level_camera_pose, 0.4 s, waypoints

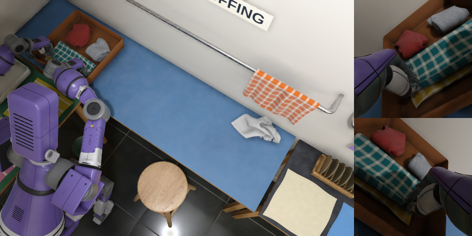R -495 1304 745, 0 100 0, 50 0 87, 0, tips 14 39 124, 20 51 126, 5 54 125, -13 52 122. L -661 1304 858, 0 100 0, -56 0 -83, 0, tips 17 -40 124, 22 -53 126, 4 -49 124, -13 -52 122. Base. Camera 2126, 1 93 35, 100 -1 0
R376826436500600500550500587000t500500500i500500500m500500500r500500500 L335826464500600500444500417000t500500500i500500500m500500500r500500500 B500500500

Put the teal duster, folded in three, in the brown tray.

R376826437500600500549500587033t502485501i501518500m499517500r500517500 L335826465500600500444500417032t498517501i499483500m500480501r500482500
